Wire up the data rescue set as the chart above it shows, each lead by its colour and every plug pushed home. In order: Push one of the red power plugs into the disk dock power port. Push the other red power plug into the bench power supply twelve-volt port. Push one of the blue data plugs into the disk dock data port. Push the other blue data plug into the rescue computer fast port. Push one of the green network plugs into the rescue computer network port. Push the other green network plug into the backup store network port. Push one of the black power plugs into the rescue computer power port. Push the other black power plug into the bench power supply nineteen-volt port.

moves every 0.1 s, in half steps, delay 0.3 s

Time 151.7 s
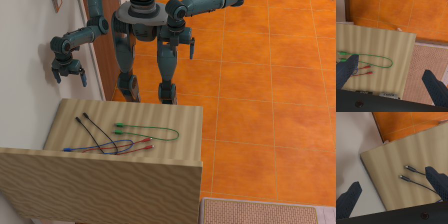C550 R388797540500600499598500480110e414771606 L502753533499600500598501479110e562713578

hold
B501501502
B504505508
B509511517
B513517526
B517522533
B520526539
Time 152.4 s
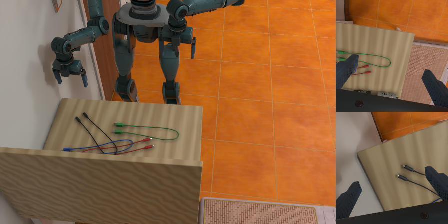C550 R393797536500600499598500482110e417771602 L507753532500600500598500482110e566713578

B523530545
B525533550
B526535553
B527537555
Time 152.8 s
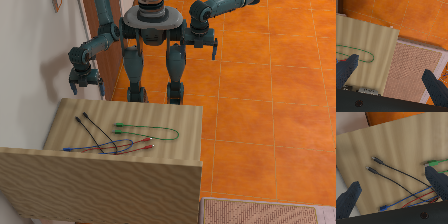C550 R414797521500600499600500492110e428771591 L528753528500600500600500491110e579713579

B528538556
B528538556
B526536555
B525534551
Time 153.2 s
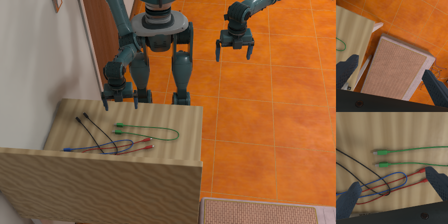C550 R451797501500600499600500509110e453771573 L563753526499600500600501508110e604713585

B523531547
B521527541
B518523536
B514518528
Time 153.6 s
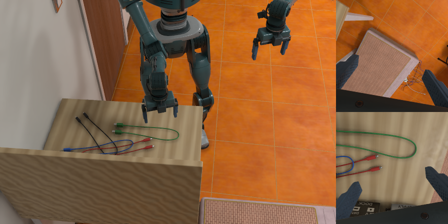C550 R491797487500600499597500525110e482771558 L597753530499600500597501524110e629713595

B510513520
B506508512
hold
hold
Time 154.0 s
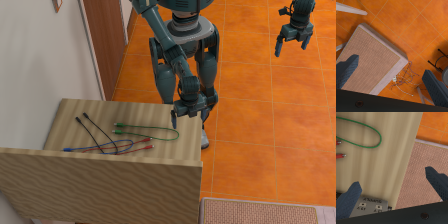C550 R517797482500600499594500534110e503771551 L618754535499600500594501533110e644713604

hold
hold
hold
R500500500
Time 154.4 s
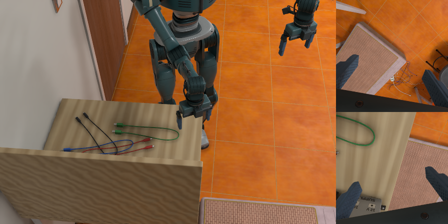C550 R520797481500600499594500535110e507771550 L620753536499600500594501535110e647713606

R488500492496498504500
R466502477488494514500
R443502459478486528500
R417498443467478541500
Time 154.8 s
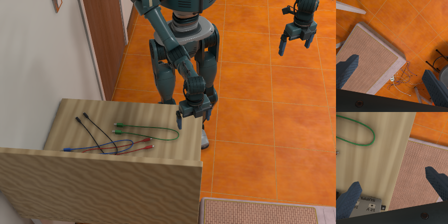C550 R519797481499600498593502536110e506771550 L620753536500600500594501535110e647713606

R397486430461470555500e446530499
R387470422459460569500e434532501
R395452424461452581500e420534503
R411436430462442595500e408534508
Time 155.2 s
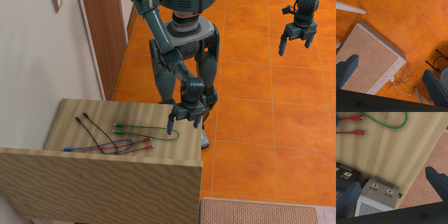C550 R505797471477595478584531544110e500774549 L620753536499600500594501535110e647713606

R441426441470436605500e402530512
R481428456476434614500e398524516
R518444474482432618500e396518520
R550472493490434614500e400510522
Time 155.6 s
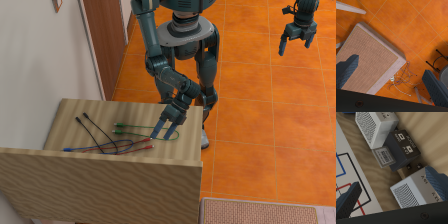C550 R484785455444555438526583550110e483781550 L620753536499600500594501535110e647713606

R568504509496436606500
R574538523500440596500
R565560531503448580500
R551566535505456564500
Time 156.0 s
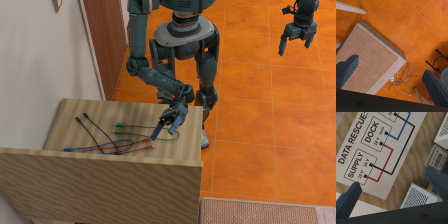C550 R490776451460500408433568529110e461785553 L620753536499600500594501535110e647713606

R533558531507468548500
R520542522505480530500
R508520510502490512500
hold
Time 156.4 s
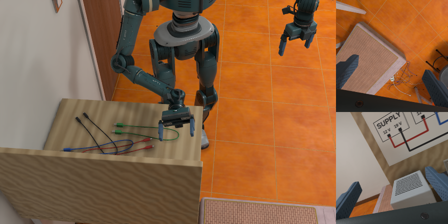C550 R503788458500490400402519498110e445783557 L620753536499600500594501535110e647713606

hold
hold
hold
hold
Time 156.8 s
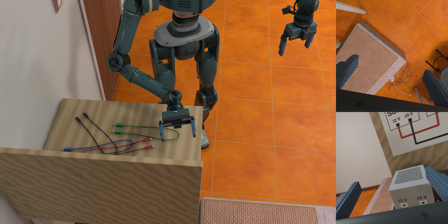C550 R505792460507492401401510492110e440782558 L620753536500600500594501535110e647713606

hold
R500498500
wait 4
R504500496500496502500
R512500492500490506500
R520498490500486510500
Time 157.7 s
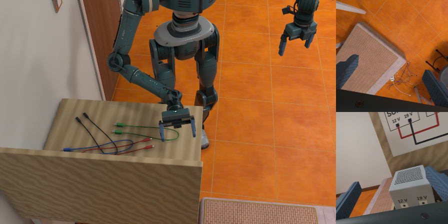C550 R505792460507492401401510492110e440782558 L620753536500600500594501535110e647713606

R528498487500480514500
R534498485500474518500
R538502485500470522500
R540506487502466526500
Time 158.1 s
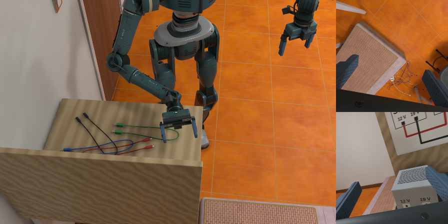C550 R507792459513492401401506486110e440781556 L620753536500600500594501535110e647713606

R540510489501462530500
R534516491503460534500
R526522494505458536500
R516528498505456540500
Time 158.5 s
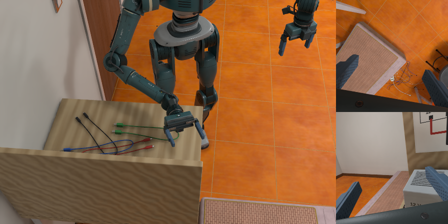C550 R516792455539497408409488461110e436775549 L620753536500600500594501535110e647713606

R504534504507456542500
R488538508511458542500
R470540511513460542500
R452540515515460544500e474454482
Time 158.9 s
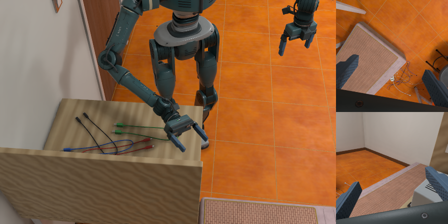C550 R521798454564515425432466435110e432766543 L620753536500600500594501535110e647713606

R436540519519462544500
R424532523519466542500
R412528526521468542500
R401520528523472538500
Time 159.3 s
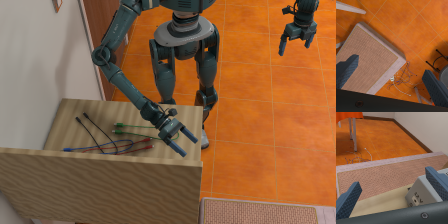C550 R515805456574541446464457418110e428760541 L620754536500600500594501535110e647713606

R399512532525476534500
R399506534525480532500e480458496
R401498534525482528500e482460498
R409492534524484524500e486468498
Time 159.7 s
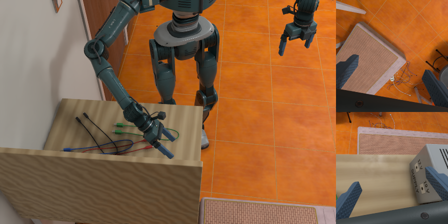C550 R493812462565572474500466406110e422748539 L620753536499600500594501535110e647713606

R417490533522488520500
R429488531520490516500
R440488527518492514500
R456488521514494510500
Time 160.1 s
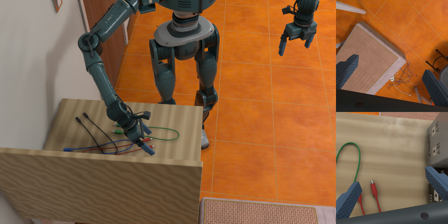C550 R475811469552585494516483403110e419742538 L620753536499600500594501535110e647713606

R468490515510496506500
R482494510
R494498504502500502500
hold
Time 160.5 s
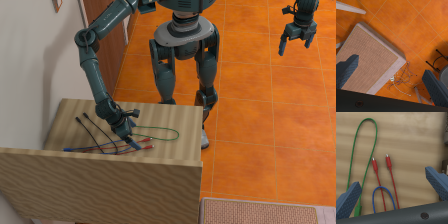C550 R461808474543590508523497403110e416738539 L620753536499600500594501535110e647713606

hold
hold
hold
R506506500500500500460
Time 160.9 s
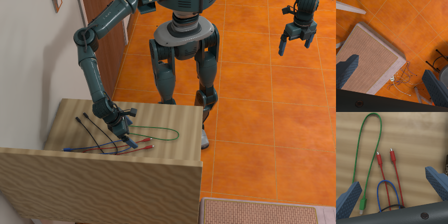C550 R459808476541591510524500403110e416737540 L620753536499600500594501535110e647713606

R510512500500498500460
R514518502500498500460
R514520502500500500460
R518524502500500500460
R520528500500498500460
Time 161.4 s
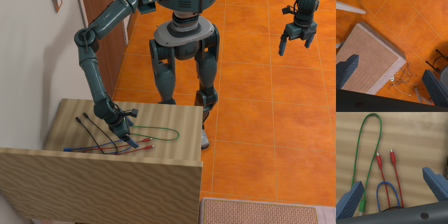C550 R460809476541591511525500403092e417739539 L620753536499600500594501535110e647713606

R520530502500498500468
R518530502
R516528502
R514526502
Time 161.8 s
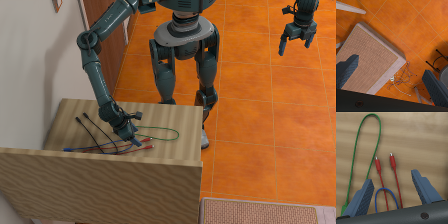C550 R464815476541591511525500403056e419741538 L620753536500600500594501535110e647713606

R512522502
R508518502
R506514502
R506510502
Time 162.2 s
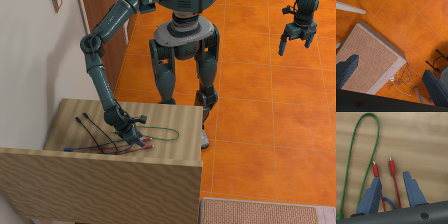C550 R467820477541591511525500403038e421744537 L620753536500600500594501535110e647713606

hold
R500502500
hold
hold
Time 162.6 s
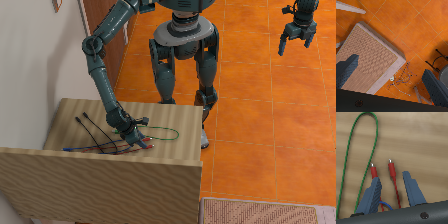C550 R469823477541591511525500403038e423745537 L620753536500600500594501535110e647713606

R504518500500498500487
R508534502
R512538504
R514532502
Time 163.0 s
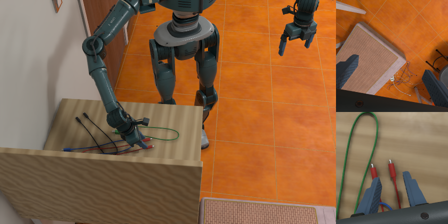C550 R469824477541591511526500403038e423745537 L620753536500600500594501535110e647713606

R512528502
R508520502
R504510500
R502504500
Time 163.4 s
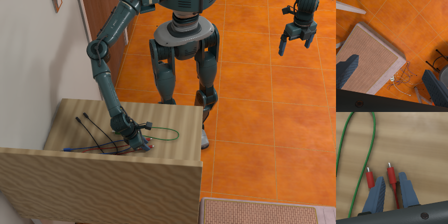C550 R472832478541591511526500404025e426749536 L620753536500600500594501535110e647713606

hold
R500502500500500500475
hold
hold
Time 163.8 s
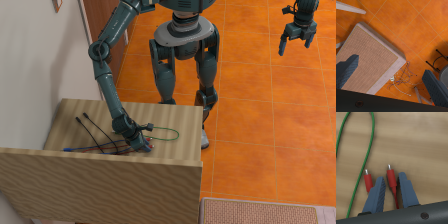C550 R472834478541591511526500404024e428751535 L620753536500600500594501535110e647713606

hold
hold
hold
hold
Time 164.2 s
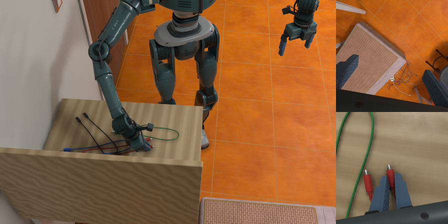C550 R473834478541591511526500404011e428751535 L620753536499600500594501535110e647713606

hold
R500474502
R500448500500502500500
R500430492498516500500e464458507
R502430488500530500500
R502456482500546498500
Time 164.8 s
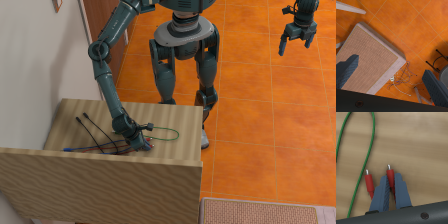C550 R473832478541591511526500404011e427750536 L620754536499600500594501535110e647713606

R500486480500556498500
R498500478500560500500
R498500478500560500500
R498500478500560500500
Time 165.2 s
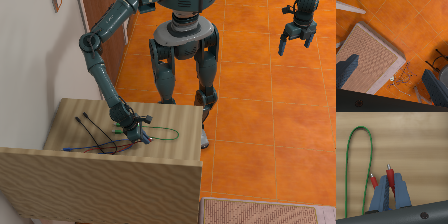C550 R473819476542591502505499400011e419742538 L620753536499600500594501535110e647713606

R498500480500562500500
R496500478500560500500
R496500480500560500500
R496500480500560500500
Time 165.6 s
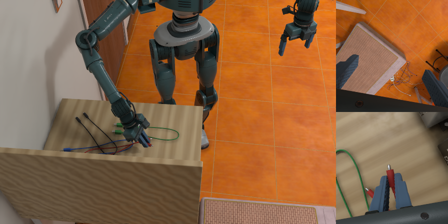C550 R472819471539591483461500408011e416740540 L620753536499600500594501535110e647713606

R494500480500562500500
R494500480500562500500
R494500482500562500500
R494500482500562500500
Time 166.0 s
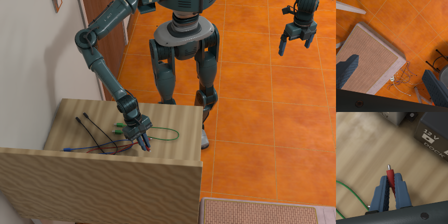C550 R471819466526591466421500439011e416740540 L620753536500600500594501535110e647713606

R494502482500560500500e524508482
R492510476500556500500e532510477
R493520468500548500500
R495528466500530500500
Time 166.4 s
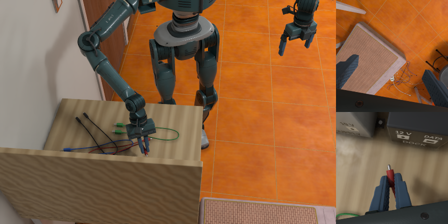C550 R470819462510591459403500475011e419741538 L620753536500600500594501535110e647713606

R495528470
R496518482
hold
hold
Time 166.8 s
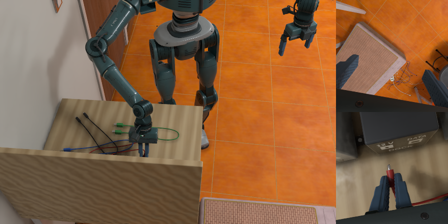C550 R469823456496591458400500509011e427745533 L621753536500600500594501535110e647713606

R500500500
R500500498
R500500486
R498500476500502500500
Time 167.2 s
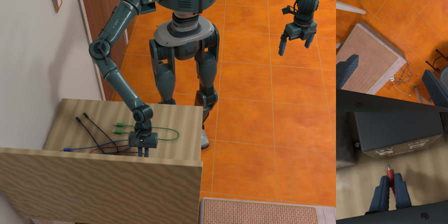C550 R469825453496591458400500509011e429746532 L620753536500600500594501535110e647713606

R498500476
R498500482
R496500486
R498500488
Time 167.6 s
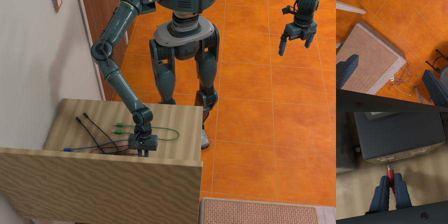C550 R469825450496591458400500510011e431747531 L620753536500600500594501535110e647713606

R498502490
hold
hold
R498500488
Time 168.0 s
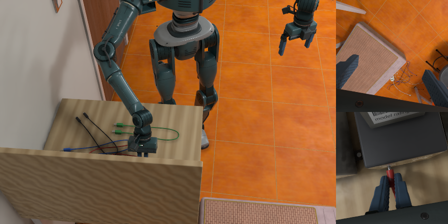C550 R468825448496591458400500510011e434747530 L620753536500600499594501535110e647713606

R498500484
R498500482
R496500480
hold
R498500488496500500500
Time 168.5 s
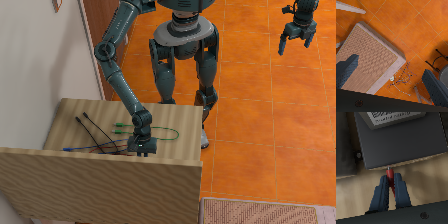C550 R468825447496591459401500510011e435747530 L620753537499600499594501535110e647713606

R500500496
R500498502
hold
R500498502
